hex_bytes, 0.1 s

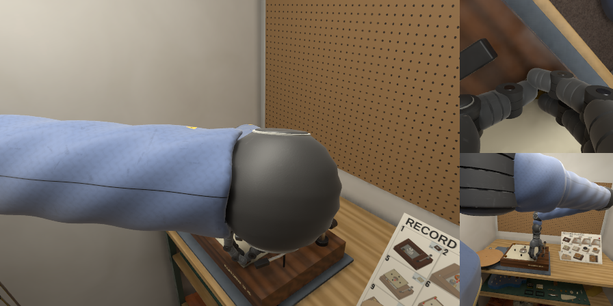R 9 676 649, 0 100 0, -97 0 23, 0, tips 0 -10 173, 15 0 174, -15 13 179. Base. Camera 796, -2 47 88, 100 5 0

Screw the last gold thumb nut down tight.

7FC7FC8007FC7FF7F4D9B80077981980087781280088E813800800800
